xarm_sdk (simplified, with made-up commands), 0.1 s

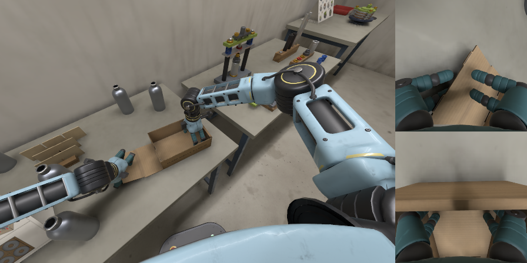R 514 -117 16, 0 0 -100, -98 -21 0, 87, tips 18 -51 131, 19 52 131, -19 51 131, -19 -51 132. L 447 192 17, 52 -2 -85, 68 -60 43, 25, tips 19 23 110, 19 -19 109, -19 -23 109, -19 22 109. Base. Camera 122 -20 573, 59 -18 -79, -28 -96 0
right.set_servo_cartesian([514.0, -116.6, 16.4, -179.9, 0.1, -77.8])
right.set_gripper_position(660)
right.move_thumb(18.2, -51.5, 131.4)
right.move_index(18.6, 51.5, 131.2)
right.move_middle(-18.6, 51.3, 131.3)
right.move_ring(-18.6, -50.7, 131.5)
left.set_servo_cartesian([447.3, 191.8, 17.0, 153.3, -17.0, 57.1])
left.set_gripper_position(194)
left.move_thumb(18.6, 22.6, 109.6)
left.move_index(18.6, -19.1, 108.5)
left.move_middle(-18.6, -22.8, 109.3)
left.move_ring(-18.6, 22.2, 109.1)
base.move(0.0, 0.0, 0.0)

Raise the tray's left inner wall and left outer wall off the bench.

right.set_servo_cartesian([512.6, -117.8, 4.2, -180.0, -0.1, -77.6])
right.set_gripper_position(651)
right.move_thumb(17.6, -51.2, 131.1)
right.move_index(18.6, 49.7, 132.1)
right.move_middle(-18.6, 51.1, 132.0)
right.move_ring(-18.6, -48.9, 132.4)
left.set_servo_cartesian([448.6, 190.6, 23.2, 150.5, -4.8, 59.7])
left.set_gripper_position(218)
left.move_thumb(18.6, 22.7, 109.7)
left.move_index(18.6, -22.7, 109.4)
left.move_middle(-18.6, -22.9, 109.0)
left.move_ring(-18.6, 22.1, 109.2)
base.move(0.0, 0.1, 0.0)
